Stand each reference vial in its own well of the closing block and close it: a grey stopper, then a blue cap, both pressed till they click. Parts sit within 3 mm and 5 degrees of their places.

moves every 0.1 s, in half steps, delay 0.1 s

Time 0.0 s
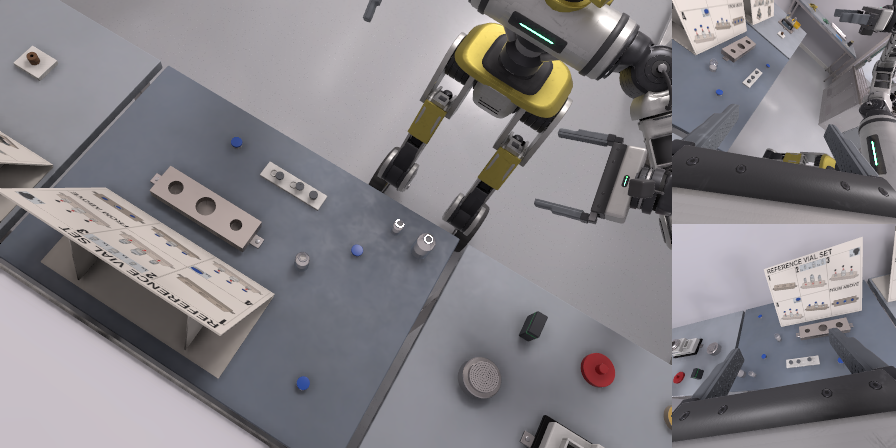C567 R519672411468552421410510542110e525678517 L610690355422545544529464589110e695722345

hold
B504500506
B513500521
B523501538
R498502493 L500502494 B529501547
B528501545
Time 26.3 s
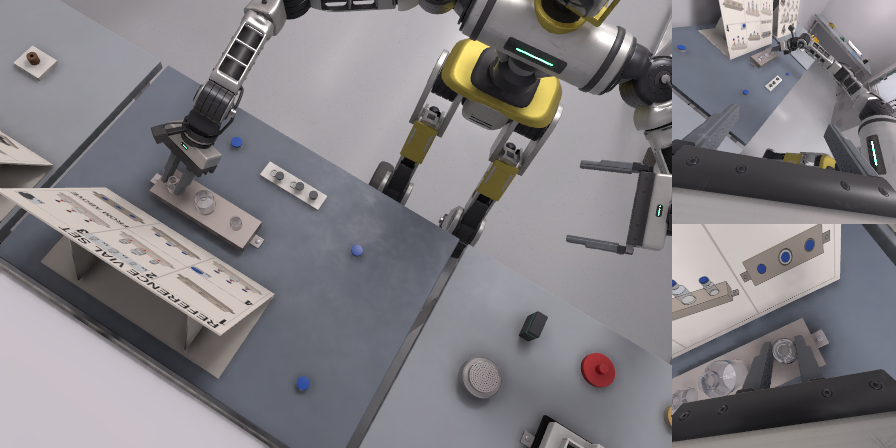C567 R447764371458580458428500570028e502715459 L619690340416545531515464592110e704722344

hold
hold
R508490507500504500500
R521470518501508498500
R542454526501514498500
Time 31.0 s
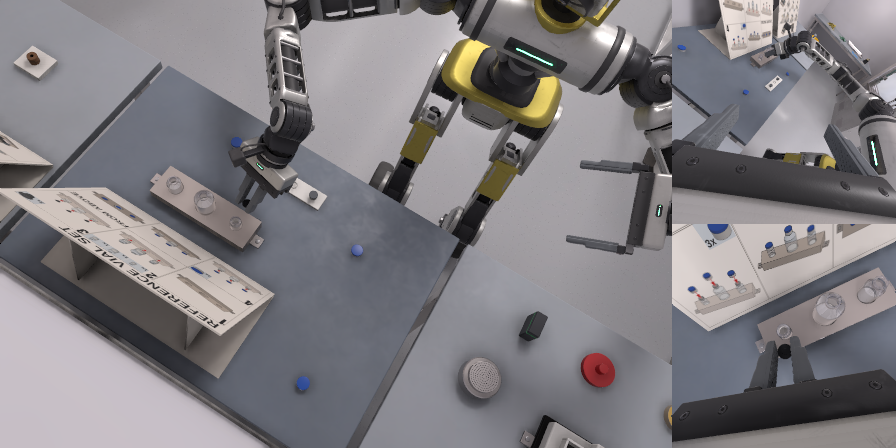C567 R484754357463584460427500568017e502716451 L619690340416545531515464592110e704722344

hold
hold
hold
R485506482
R472510466
R478512473
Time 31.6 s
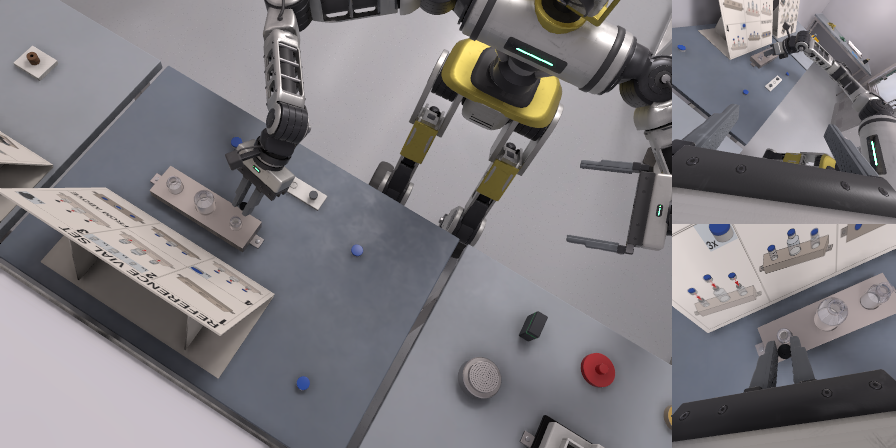C567 R482755354463584460426500568017e503717447 L619690340416545531515464592110e704722344

R490512488
R495516496
R499520497
R500514500
hold
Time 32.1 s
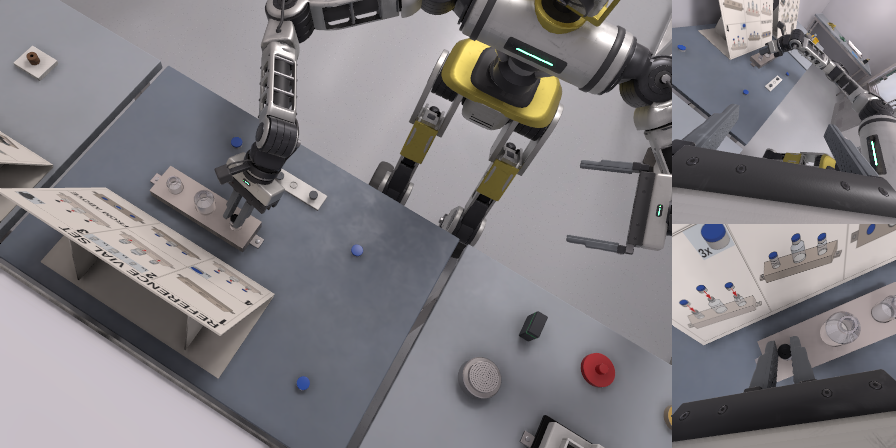C567 R479759351463584460426500567017e503718446 L619690340416545531515464592110e704722344

hold
hold
R500500500500500500510
R500500500500500500508
hold
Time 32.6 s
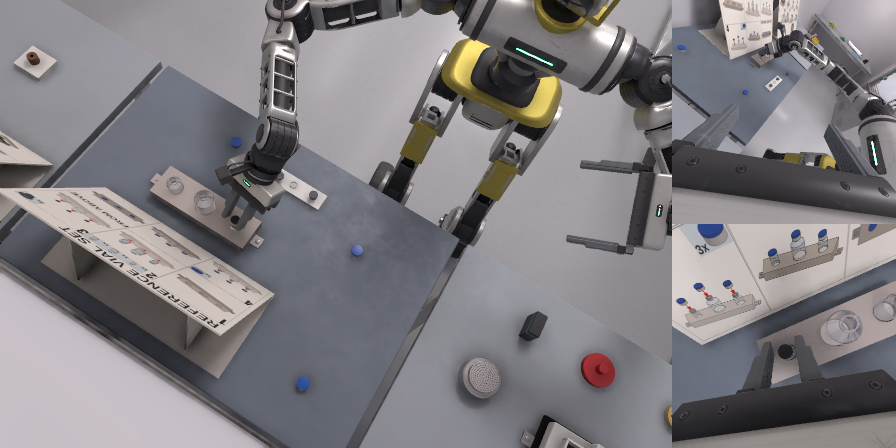C567 R479759352463584460426500567026e503718446 L619690340416545531515464592110e704722344

hold
R500494500
R500486500
R500484500
R500490500
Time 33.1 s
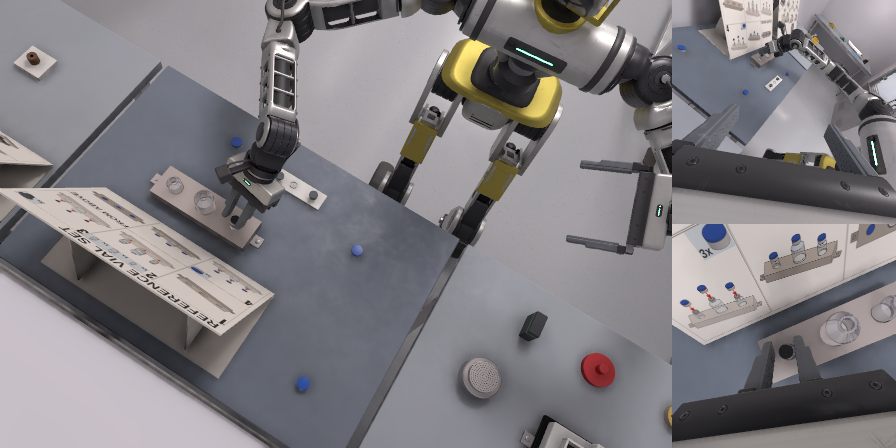C567 R479757352463584460426500568026e503717446 L619690340416545531515464592110e704722344

R500496500
hold
R500500500500500500481
hold
hold
hold
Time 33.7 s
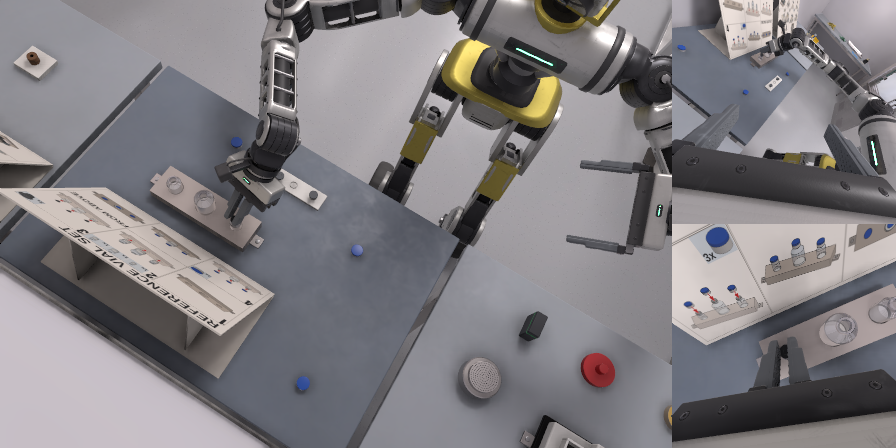C567 R479756352463584460426500568003e503717446 L619690340416545531515464592110e704722344

hold
R500508500
R500516500
R500522500
R500524500
R501532503
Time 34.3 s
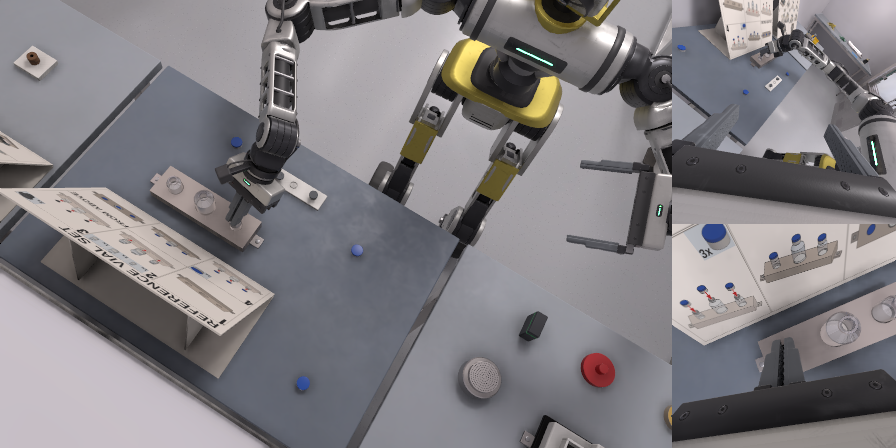C567 R479758351462583459426500568003e503718446 L619690340416545531515464592110e704722344

R501538503
hold
hold
hold
R499514502
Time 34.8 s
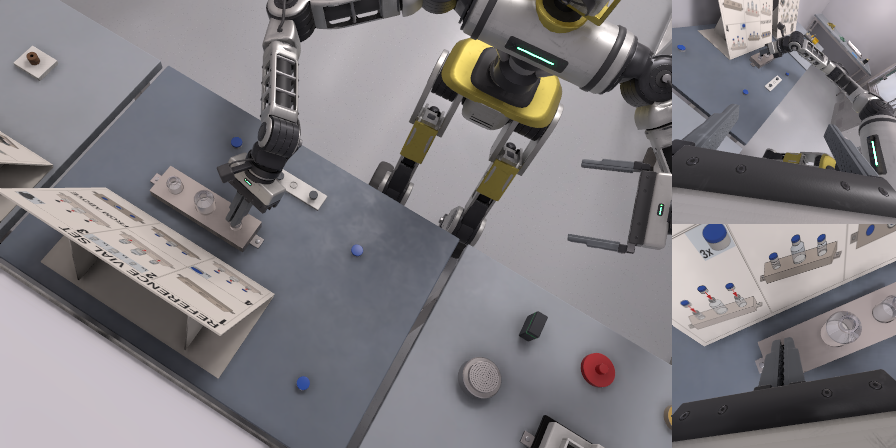C567 R479758352461582458426500568003e503718446 L620690340416545531515464592110e704722344

R503490503506498496500e497486497
R517472512503496497500
R535460528500496500500
R564472540500494500500
R585490546500490500536
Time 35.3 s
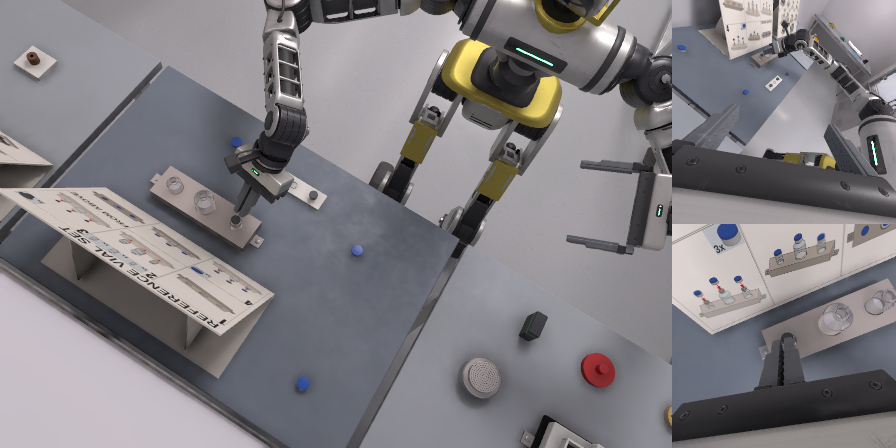C567 R487752357464583458424500565003e502715451 L619690340416545531515464592110e704722344

R595506549500490500500
R597516548500490500500
R597524548501490498500
R592530546501490498500
R574536536500492500500
